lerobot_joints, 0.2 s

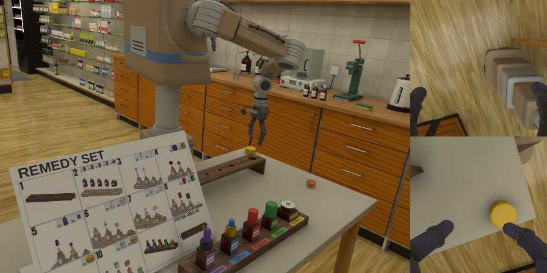R joints 72 20 -103 92 -71 -17 81, 338 -173 84, -1 0 -100, 17 99 0, 61, tips 0 -39 146, 0 38 146. L joints -25 147 33 115 -58 40 -113, 345 325 417, 0 0 -100, 0 -100 0, 126, tips 0 75 146, 0 -74 147. Torso joints 687. Base. Camera -506 -1237 547, 46 82 -33, 88 -47 6
{"right_j1.pos": 72.3, "right_j2.pos": 20.1, "right_j3.pos": -103.2, "right_j4.pos": 92.2, "right_j5.pos": -71.4, "right_j6.pos": -17.2, "right_j7.pos": 80.8, "right_grip.pos": 48, "right_thumb_x.pos": 0.0, "right_thumb_y.pos": -39.2, "right_thumb_z.pos": 145.7, "right_index_x.pos": 0.0, "right_index_y.pos": 38.3, "right_index_z.pos": 146.3, "left_j1.pos": -25.1, "left_j2.pos": 147.1, "left_j3.pos": 33.1, "left_j4.pos": 115.2, "left_j5.pos": -57.9, "left_j6.pos": 40.4, "left_j7.pos": -112.8, "left_grip.pos": 100, "left_thumb_x.pos": 0.0, "left_thumb_y.pos": 74.5, "left_thumb_z.pos": 146.0, "left_index_x.pos": 0.0, "left_index_y.pos": -74.1, "left_index_z.pos": 146.5, "t1.pos": 686.9, "forward.pos": 0.0, "left.pos": 0.0, "turn_left.pos": 0.0}

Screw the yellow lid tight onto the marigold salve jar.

{"right_j1.pos": 71.6, "right_j2.pos": 12.9, "right_j3.pos": -105.1, "right_j4.pos": 83.4, "right_j5.pos": -68.5, "right_j6.pos": -16.0, "right_j7.pos": 73.5, "right_grip.pos": 48, "right_thumb_x.pos": 0.0, "right_thumb_y.pos": -38.6, "right_thumb_z.pos": 145.6, "right_index_x.pos": 0.0, "right_index_y.pos": 38.0, "right_index_z.pos": 146.3, "left_j1.pos": -25.1, "left_j2.pos": 147.1, "left_j3.pos": 33.1, "left_j4.pos": 115.2, "left_j5.pos": -57.9, "left_j6.pos": 40.5, "left_j7.pos": -112.8, "left_grip.pos": 100, "left_thumb_x.pos": 0.0, "left_thumb_y.pos": 74.5, "left_thumb_z.pos": 146.0, "left_index_x.pos": 0.0, "left_index_y.pos": -74.1, "left_index_z.pos": 146.5, "t1.pos": 686.6, "forward.pos": 0.0, "left.pos": 0.0, "turn_left.pos": 0.0}
